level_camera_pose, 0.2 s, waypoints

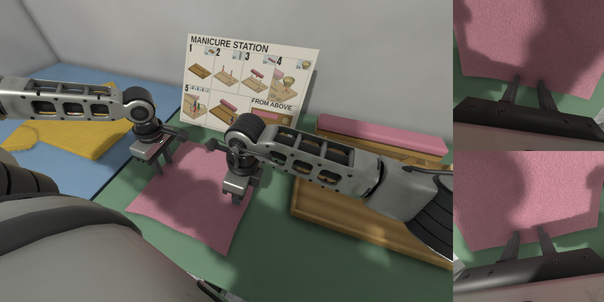R 34 429 240, 0 100 0, 39 0 92, 36. L -186 429 333, 0 100 0, -39 0 -92, 36. Base. Head 31 48. Camera 1233, 0 74 67, 100 0 0
R509607310500600500539500592036 L453607333500600500461500408036 B500500500 E500500

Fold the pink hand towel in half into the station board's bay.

R509609309500600500539500592036 L454609333500600500461500408036
